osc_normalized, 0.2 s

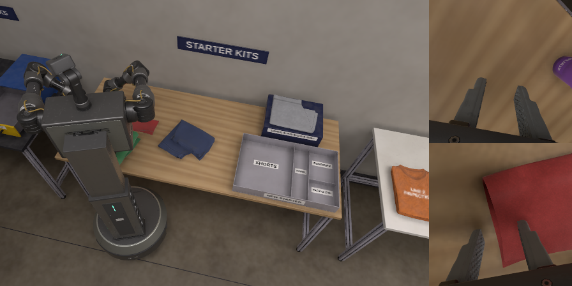R 452 -56 23, -2 -5 -100, -37 -93 6, 42. L 383 142 86, 18 0 -98, 98 1 18, 36. Base. Camera -993 -372 1681, 57 -14 -81, -18 -98 5

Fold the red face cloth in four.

[0.000, 0.000, 0.000, 0.000, 0.000, 0.000, 0.24, 0.000, 0.000, 0.000, 0.000, 0.000, 0.000, 0.35, 0.000, 0.000, 0.000]
